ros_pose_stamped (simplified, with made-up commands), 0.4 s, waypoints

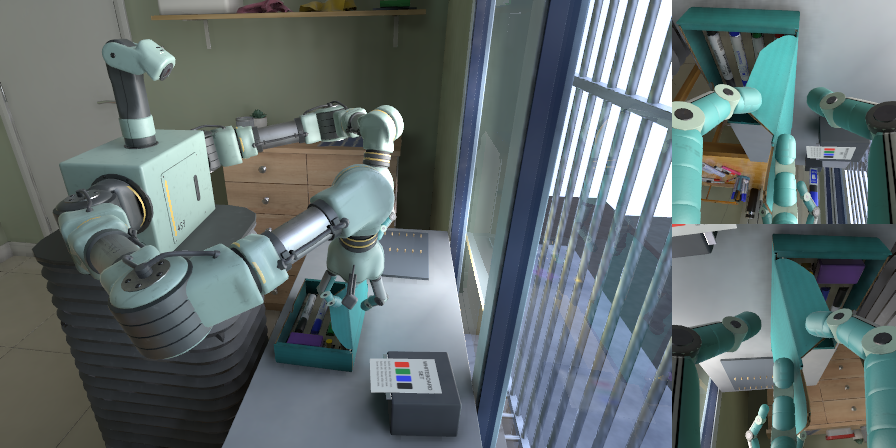R 499 -200 184, -10 34 -93, -86 44 25, 40, tips 0 -28 146, 24 13 146, -24 14 146. L 502 41 184, -10 -34 -94, 87 43 -25, 40, tips 0 28 147, 25 -14 146, -25 -13 146. Base. Camera 573 -820 626, -14 89 -44, 99 15 -2
right_pose: {position: {x: 0.4986, y: -0.2002, z: 0.1839}, orientation: {x: -0.499, y: 0.847, z: 0.175, w: 0.046}}
right_gripper: {position: 0.0397}
right_thumb: {thumb_x: 0.0000, thumb_y: -0.0282, thumb_z: 0.1465}
right_index: {index_x: 0.0241, index_y: 0.0134, index_z: 0.1465}
right_middle: {middle_x: -0.0242, middle_y: 0.0137, middle_z: 0.1463}
left_pose: {position: {x: 0.5022, y: 0.0413, z: 0.1837}, orientation: {x: 0.504, y: 0.845, z: -0.174, w: 0.045}}
left_gripper: {position: 0.0403}
left_thumb: {thumb_x: 0.0000, thumb_y: 0.0284, thumb_z: 0.1470}
left_index: {index_x: 0.0245, index_y: -0.0137, index_z: 0.1462}
left_middle: {middle_x: -0.0248, middle_y: -0.0130, middle_z: 0.1463}
base: {forward: 0.0000, left: 0.0000, turn_left: 0.000}

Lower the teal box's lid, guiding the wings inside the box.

right_pose: {position: {x: 0.4703, y: -0.1849, z: 0.1746}, orientation: {x: -0.474, y: 0.841, z: 0.247, w: 0.083}}
right_gripper: {position: 0.0396}
right_thumb: {thumb_x: 0.0000, thumb_y: -0.0280, thumb_z: 0.1460}
right_index: {index_x: 0.0239, index_y: 0.0146, index_z: 0.1465}
right_middle: {middle_x: -0.0240, middle_y: 0.0137, middle_z: 0.1464}
left_pose: {position: {x: 0.4728, y: 0.0255, z: 0.1740}, orientation: {x: 0.484, y: 0.836, z: -0.245, w: 0.080}}
left_gripper: {position: 0.0405}
left_index: {index_x: 0.0238, index_y: -0.0133, index_z: 0.1461}
left_middle: {middle_x: -0.0237, middle_y: -0.0150, middle_z: 0.1472}
base: {forward: -0.0001, left: 0.0000, turn_left: 0.000}
